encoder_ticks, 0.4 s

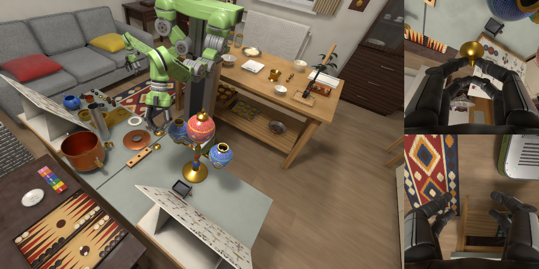R joints 70 -50 88 72 124 143 -41, 185 -483 59, 0 0 -100, -8 100 0, 65, tips 18 -40 146, 18 40 146, -18 40 146, -18 -40 146. L joints 10 56 40 31 125 130 59, 733 351 344, 37 21 -91, -50 87 0, 8, tips 19 12 146, 18 -12 146, -18 -5 144, -18 6 144. Torso joints 610. Base. Camera 1095 759 883, -60 -34 -72, -57 81 10
2848,1483,3048,2870,3460,3674,1585,65,18,-40,146,18,40,146,-18,40,146,-18,-40,146,2165,2686,2509,2396,3470,3522,2721,8,19,12,146,18,-12,146,-18,-5,144,-18,6,144,610,0,0,2048

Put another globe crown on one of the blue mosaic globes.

2848,1493,3027,2881,3460,3673,1585,65,18,-40,146,18,41,146,-18,40,146,-18,-40,147,2234,2881,2449,2263,3438,3533,2758,0,19,-1,140,18,8,137,-18,8,137,-18,-6,138,615,0,0,2048
